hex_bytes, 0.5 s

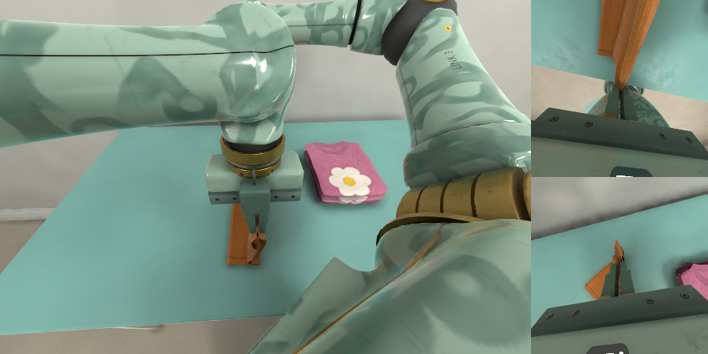R -30 259 553, -1 92 40, 100 -1 5, 5. L -13 263 131, 0 98 -18, 100 0 5, 4. Base. Head -41 49. Camera 451, 0 75 66, 100 0 0

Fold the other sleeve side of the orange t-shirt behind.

7A976A8C37B48117E2FFF81C7578AD7958167F7FFF800800800800800
